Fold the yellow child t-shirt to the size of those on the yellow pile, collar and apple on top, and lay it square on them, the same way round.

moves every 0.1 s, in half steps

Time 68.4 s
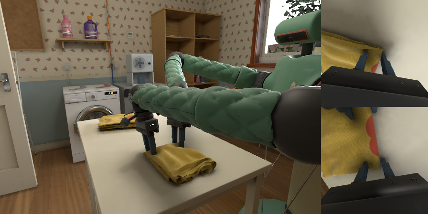C513 R518586425497598480454517587039e530499558 L491586412516598488454518587037e559523318

R505500497 L505500497
R505500495498500500497 L505500497500500500497
R505500497500500500497 L505500497
R504500499500500500497 L505502497500500500497
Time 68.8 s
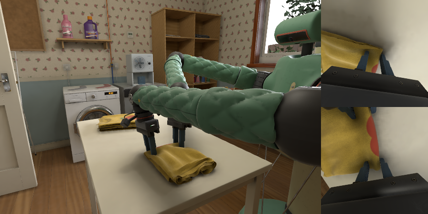C513 R519586424497598479454517587031e530499557 L492586411516598488454518587031e560523317

R503502496500500500497 L505500497
R503502496500500500497 L505500497500500500497
R505500497500500500497 L505502497
R505500497500500500497 L505502497502500500497
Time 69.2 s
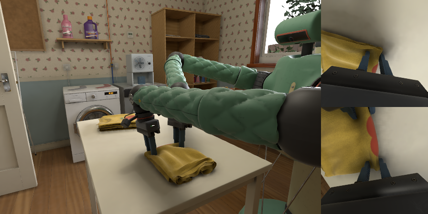C513 R519586423498598479454518587026e530499556 L492586410516598488454518587027e561523317

R505502497500500500497
R504502499500500500497 L504502499500500500497
R502502500500500502497
L502502500500500502497
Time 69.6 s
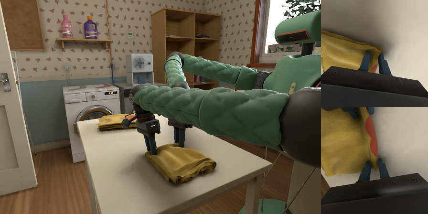C513 R519586423497598479454518587023e530499556 L493586410516598489454517587023e561524316

R502502502500500500497
L502502502500500500497
R502502500500500500497 L502502502
L502502502500500500497
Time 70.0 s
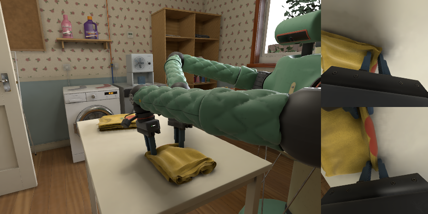C513 R519586423497598479454518587020e530499556 L492586410515598489454517587020e561524316

R502502502502500500497
L502502500500500500497
R502504500500500500497
L504502503500500500497
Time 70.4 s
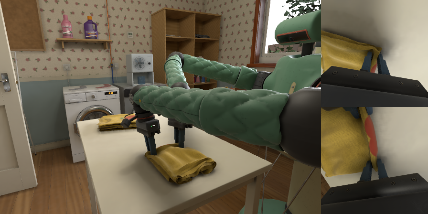C513 R519586423498598479454518587018e530499556 L492586409516598489454517587017e561524316

R502502502500500500497
L502502502500500500497
R502504502502500500497
L502502500500500500497
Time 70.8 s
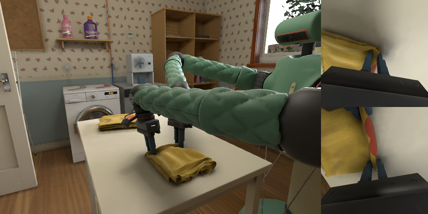C513 R519586423498598479454518587016e530499556 L492586410516598488454518587015e561524316

R504502503500500500492 L502502500500500500492
R504504503500500500492 L502502502500500500492
R502504502502500500495 L504502503500500500495
R502504502502500500495
